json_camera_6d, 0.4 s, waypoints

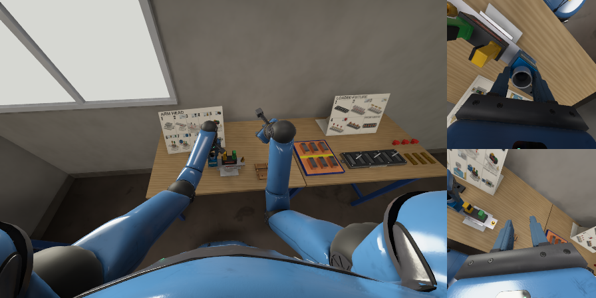R 179 -86 698, -4 -14 99, 67 -73 -7, 35. L -66 39 880, 0 61 79, -85 42 -32, 47. Base. Camera 893, 0 -60 -80
{"right": {"position": [0.179, -0.086, 0.698], "rotation": [-0.737, -0.664, -0.125, 0.674, -0.735, -0.073], "gripper": 0.035}, "left": {"position": [-0.066, 0.039, 0.880], "rotation": [0.532, 0.671, -0.516, -0.847, 0.425, -0.321], "gripper": 0.047}, "base": [0.000, 0.000, 0.000]}

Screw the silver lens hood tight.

{"right": {"position": [0.179, -0.086, 0.698], "rotation": [-0.737, -0.664, -0.125, 0.674, -0.735, -0.073], "gripper": 0.035}, "left": {"position": [-0.065, 0.039, 0.881], "rotation": [0.993, 0.092, -0.079, -0.121, 0.792, -0.599], "gripper": 0.023}, "base": [0.000, 0.000, 0.000]}
